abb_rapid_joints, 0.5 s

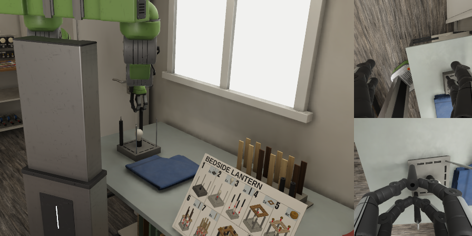R joints -26 46 20 26 143 113 -69, 618 67 217, 0 0 -100, -53 -85 0, 12, tips 19 -14 145, 18 14 145, -18 4 146, -18 -6 146. L joints 30 -4 86 36 109 161 -143, 470 423 339, 0 -1 -100, 75 -66 0, 126, tips 18 74 147, 18 -74 147, -18 -74 147, -18 74 147. Torso joints 835. Base. Camera -1012 -714 826, 89 30 -34, 34 -94 4
T_ROB_R: MoveAbsJ [-26.2,46.4,20.4,25.8,142.8,113.3,-68.9], vmax, fine, tool0;
T_ROB_R: g_MoveTo 11.9;
T_ROB_R: Set_thumb [18.8,-14.4,145.0];
T_ROB_R: Set_index [18.4,13.5,145.2];
T_ROB_R: Set_middle [-18.4,3.7,146.2];
T_ROB_R: Set_ring [-18.4,-5.7,146.1];
T_ROB_L: MoveAbsJ [30.2,-4.2,85.7,35.7,108.6,161.2,-143.0], vmax, fine, tool0;
T_ROB_L: g_MoveTo 126.1;
T_ROB_L: Set_thumb [18.4,74.0,146.6];
T_ROB_L: Set_index [18.4,-74.1,146.5];
T_ROB_L: Set_middle [-18.4,-74.1,146.5];
T_ROB_L: Set_ring [-18.4,74.1,146.5];
Set_torso [835.4];
Set_base [0.0,0.0,0.0];

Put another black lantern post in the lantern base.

T_ROB_R: MoveAbsJ [-26.2,51.0,10.3,24.1,147.9,102.9,-63.7], vmax, fine, tool0;
T_ROB_R: g_MoveTo 0.0;
T_ROB_R: Set_thumb [18.7,7.8,133.6];
T_ROB_R: Set_index [19.4,-19.5,125.2];
T_ROB_R: Set_middle [-18.4,-31.3,121.6];
T_ROB_R: Set_ring [-18.4,28.9,122.4];
T_ROB_L: MoveAbsJ [30.2,-4.2,85.7,35.7,108.6,161.3,-143.0], vmax, fine, tool0;
